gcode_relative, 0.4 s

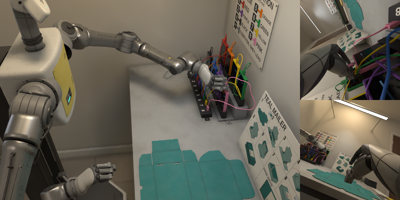R 275 -238 99, 84 31 -44, 47 -2 88, 9, tips 17 33 122, 18 68 124, 7 47 81, -11 44 71. L 816 132 188, 96 -17 -21, 17 99 -2, 0, tips 18 -42 120, 19 -63 123, 7 -48 68, -11 -47 60. Base. Camera 398 -912 1025, 3 76 -65, 100 -8 -4

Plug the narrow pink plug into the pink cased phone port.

T2 G91 G1 X-0.1 Y0.7 Z-5.4 A0.4 B-0.9 C-0.5 S0.0
T2 M100 (thumb) -0.6 0.2 1.4
